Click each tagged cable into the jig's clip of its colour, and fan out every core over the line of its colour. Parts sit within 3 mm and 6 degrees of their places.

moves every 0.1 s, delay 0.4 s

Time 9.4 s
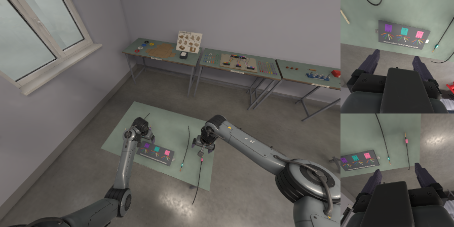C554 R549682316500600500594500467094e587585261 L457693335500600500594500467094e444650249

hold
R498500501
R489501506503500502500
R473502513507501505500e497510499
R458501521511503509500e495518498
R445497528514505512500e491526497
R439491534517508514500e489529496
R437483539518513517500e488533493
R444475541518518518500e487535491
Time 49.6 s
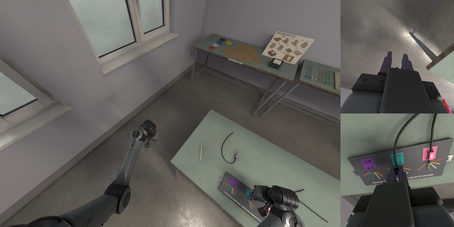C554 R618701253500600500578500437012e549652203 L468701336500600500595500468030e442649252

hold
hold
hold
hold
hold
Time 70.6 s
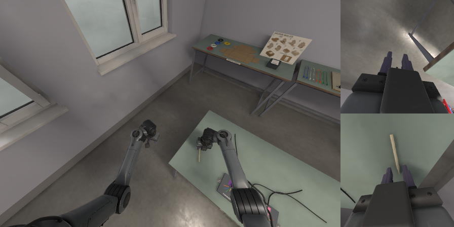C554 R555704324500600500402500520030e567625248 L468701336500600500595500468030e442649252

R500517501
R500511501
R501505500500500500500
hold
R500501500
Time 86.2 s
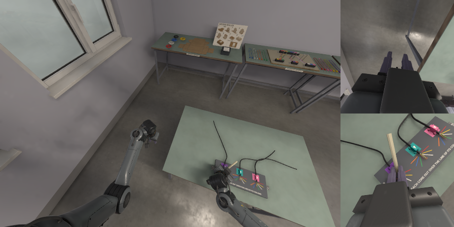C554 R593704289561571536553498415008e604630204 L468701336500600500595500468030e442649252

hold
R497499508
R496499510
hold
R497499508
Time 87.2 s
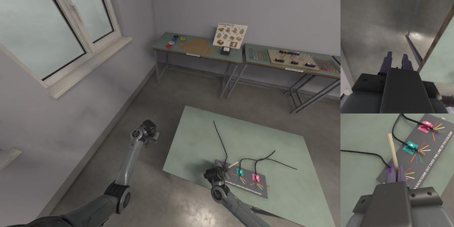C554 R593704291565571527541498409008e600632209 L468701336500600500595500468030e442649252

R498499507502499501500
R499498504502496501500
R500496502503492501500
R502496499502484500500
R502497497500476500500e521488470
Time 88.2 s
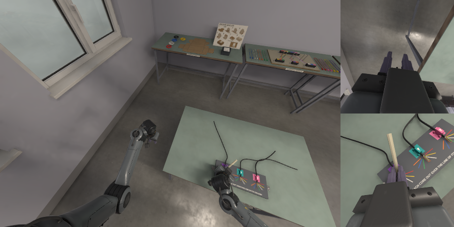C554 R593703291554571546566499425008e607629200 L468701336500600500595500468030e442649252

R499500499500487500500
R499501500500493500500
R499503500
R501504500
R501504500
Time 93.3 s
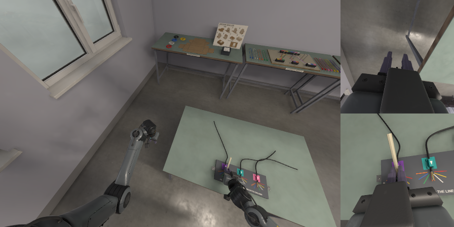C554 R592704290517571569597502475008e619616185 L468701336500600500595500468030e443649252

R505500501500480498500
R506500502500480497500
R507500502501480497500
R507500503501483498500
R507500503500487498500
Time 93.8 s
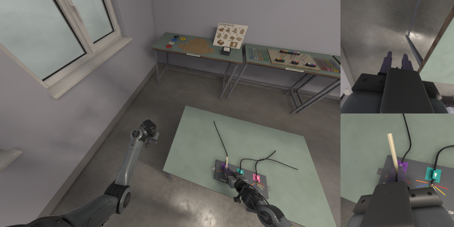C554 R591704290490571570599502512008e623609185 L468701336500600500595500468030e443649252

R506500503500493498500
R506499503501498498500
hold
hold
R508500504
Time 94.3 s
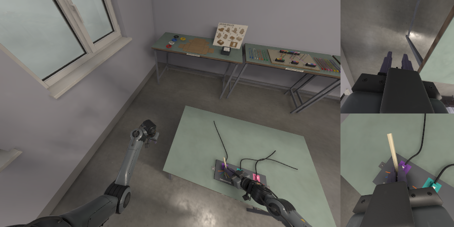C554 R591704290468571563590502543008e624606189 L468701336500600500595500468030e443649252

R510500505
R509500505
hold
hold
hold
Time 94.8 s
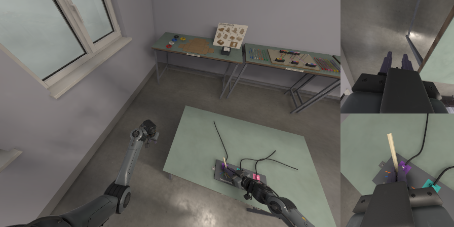C554 R591704291467571562589502545008e624606189 L468701336500600500595500468030e443649252

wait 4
R505498502501504498500
R503496501501509498500
R500496500501516499500
R497497499500524500500
R497498499500529500500e495508494
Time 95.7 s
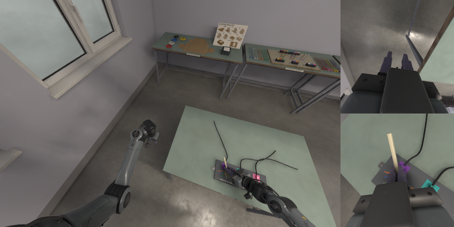C554 R592704291468571563590502544008e624606190 L468701336500600500595500468030e443649252

R498499500501530500500
R499499499501529499500
R499499498500527499500
R500499498500521500500
R500500499500513500500
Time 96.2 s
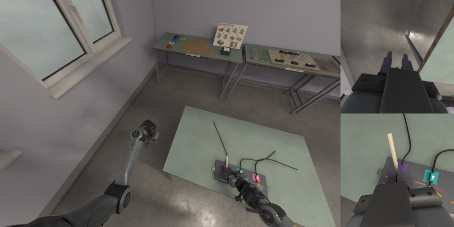C554 R592702291496571570600500505008e623609185 L468701336500600500595500468030e443649252

R500502500500506500500
R500504500
R500504500
R500503500
hold
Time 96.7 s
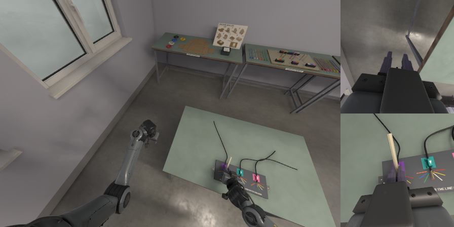C554 R592702290523571567594500467008e618617186 L468701336500600500595500468030e442649252

R501501500
R504500499500498500500
R505500498500496500500
R506500498500492499500
R506500499499487498500
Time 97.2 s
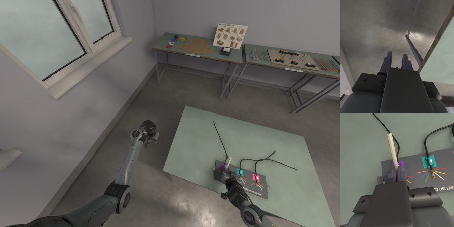C554 R592704290523571567594500467008e617618186 L468701336500600500595500468030e442649252

R506500498499484498500
R507500499500483498500e510485500
R509500500500483498500
R510501501499484498500
R510501501500487498500
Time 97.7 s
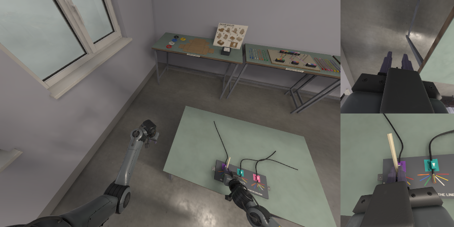C554 R592704290514571569598502479008e619615185 L467701336500600500595500468030e443649252

R510500502500491497500
hold
R509500501
R509500501501500498500
hold
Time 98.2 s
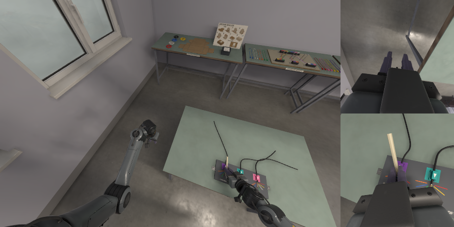C554 R592704290492571570600502508008e623609185 L468701336500600500595500468030e443649252

hold
hold
R509501502
R510501502
hold
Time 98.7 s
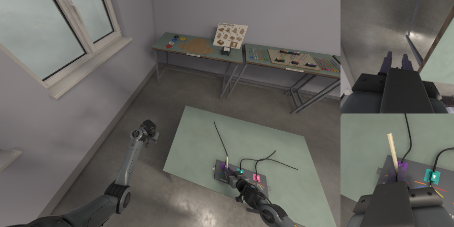C554 R592704290490571570599502512008e623608185 L468701336500600500595500468030e443649252

hold
R506499501501503497500
R504498500501507497500
R501497500500513498500
R498496499500519500500
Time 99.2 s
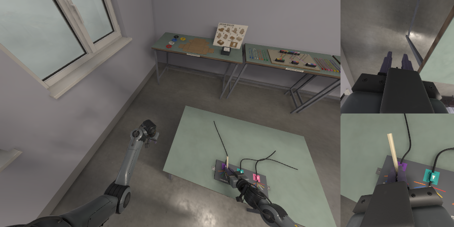C554 R593704291490571570599502512008e623608186 L468701336500600500595500468030e443649252

R496497499500522500500
R497498499500522500500
R499499499500517500500
R500500500500510499500
R500502500500505500500
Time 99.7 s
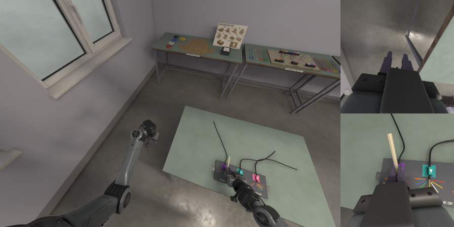C554 R593702290508571570599500489008e621611185 L468701336500600500595500468030e442649252

R499504500
R500505500
R500505500
R500503500
R501501500500499500500
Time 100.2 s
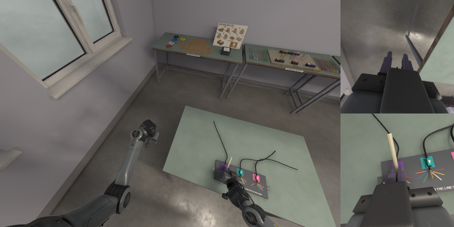C554 R592702290524571566594500466008e618617186 L468701336500600500595500468030e443649252

R502500500500496500500
R503500499500493499500
R505500499500493499500
R506500498500494499500
R506500498500496499500
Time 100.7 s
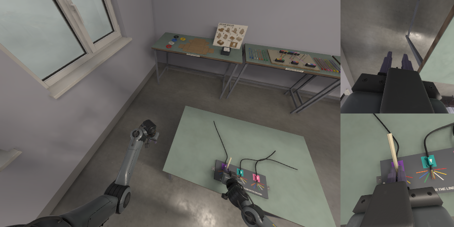C554 R592704290522571567595500468008e617618186 L468701336500600500595500468030e443649252

R504501499
Re502497503
hold
hold
hold
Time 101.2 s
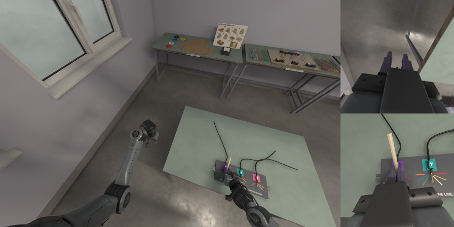C554 R593704290515570569597501478008e619615185 L468701336500600500595500468030e443649252

R504500500
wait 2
R503498500500503499500
R502496500500507499500
R496495502500507499500
R490495504500506500500
R490497505500504500500
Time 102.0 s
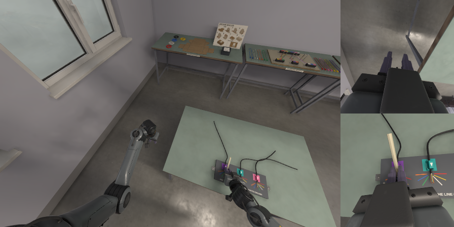C554 R593704290515571569598501478008e620614186 L468701336500600500595500468030e443649252

R494499504500502500500
R498501502
R500503500
R500504500
R500503500
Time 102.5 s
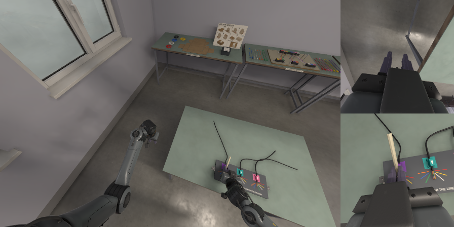C554 R590702291523571567595500467008e617618187 L468701336500600500595500468030e443649252

hold
R501501499
R502501497500502500500
R504500496500504500500
R506500495499501500500
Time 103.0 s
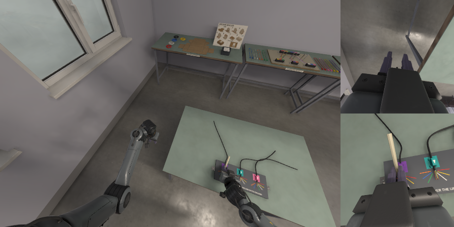C554 R590703292524571567594500467008e616619188 L468701336500600500595500468030e442649252

R508500495499497499500
R510500494
R509500496
R506500497
R505500498
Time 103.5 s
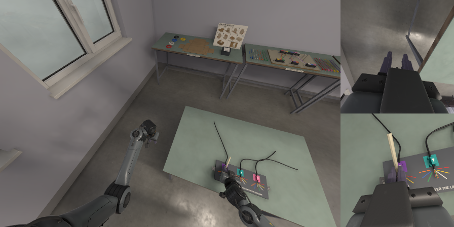C554 R590704291525570567593501464008e617619187 L468701337500600500595500468030e443649252

hold
hold
hold
R502500499
R500500500
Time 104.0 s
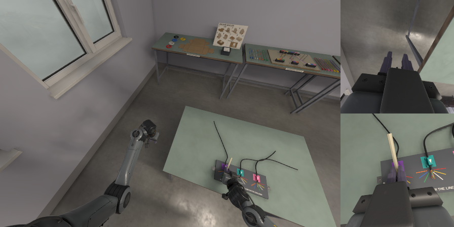C554 R592703290523571567594501467008e618617186 L468701336500600500595500468030e443649252

R500501500
R500503500
R499502500
R499501500
R498500501500504500500
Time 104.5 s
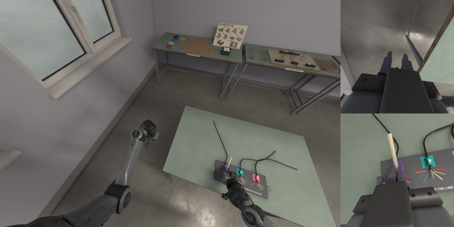C554 R592703290524571567594500467008e617617186 L468701336500600500595500468030e442649252

R497500502500509500500
R497500502501513501500
R497500503501517501500
R496500504501519501500e486515514
R495500504502519502500e486514517
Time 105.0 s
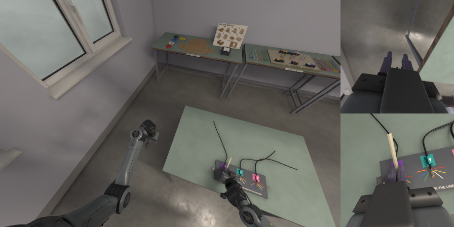C554 R592704290526571566593499464008e616619187 L468701336500600500595500468030e442649252

R495500505502517502500
R495500505501513501500
R496500505501507501500
hold
hold
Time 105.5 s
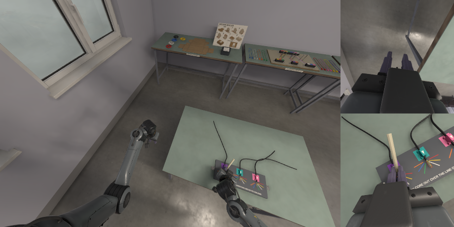C554 R593704290547571553576499435008e610626192 L468701336500600500595500468030e442649252

R496499505
R495499506
R495499506502500501500
hold
hold
hold
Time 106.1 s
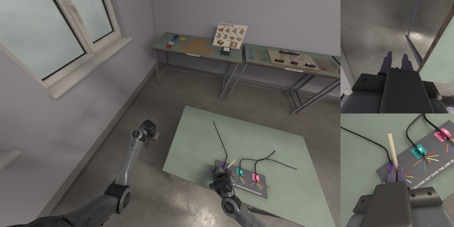C554 R593704290551571548570498428008e607629196 L468701336500600500595500468030e442649252

R495500506
hold
R495500506
R496499505
R497498503502497501500
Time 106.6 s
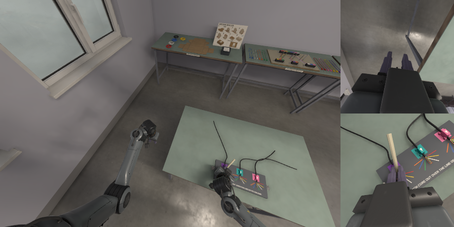C554 R592704290552571548570498428008e607629197 L468701336500600500595500468030e442649252

R498497502502493501500
R501496500501486501500
R504495497500480500500
R505496496500478500500
R503498497500478501500
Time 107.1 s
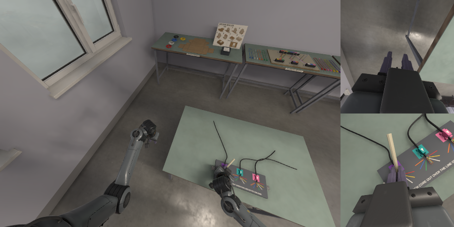C554 R592704291551571549571499429008e607629196 L468701336500600500595500468030e442649252

R501499498500483501500
R500500499500490500500e509488497
R500502500500495500500
R500503500
R501504500
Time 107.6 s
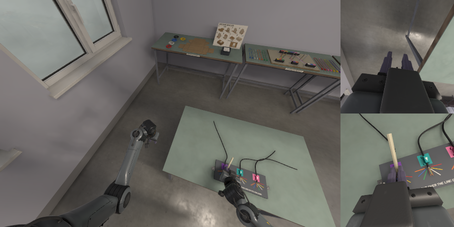C554 R593702290530571564591500458008e615620186 L468701336500600500595500468030e442649252

R500504500
hold
R498501500500501500500
R496501501500503500500
R494500502500505500500
